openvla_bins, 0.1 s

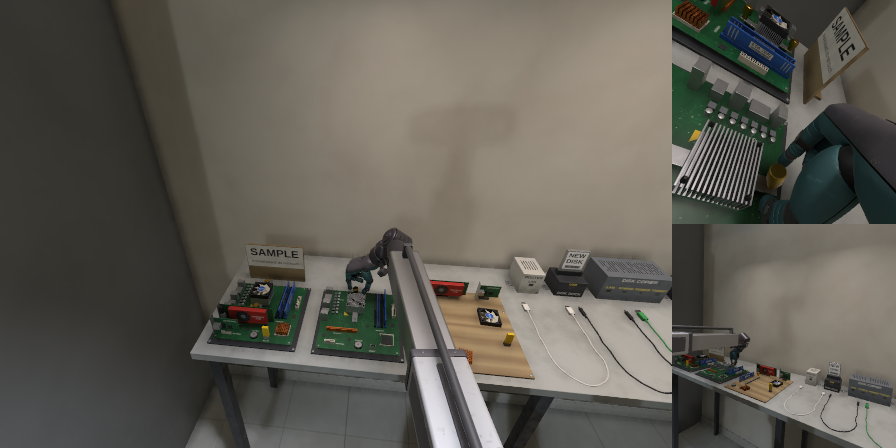R 69 211 1071, 0 86 51, -92 -19 33, 16, tips 15 23 122, 15 71 123, 7 36 87, -9 31 78, -18 32 70. Base. Camera 782, 0 -85 -52

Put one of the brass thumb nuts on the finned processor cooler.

128 127 128 128 128 128 0 129 137 124 129 118 125 128 128 127 128 128 127 128 128 127 128 128 128
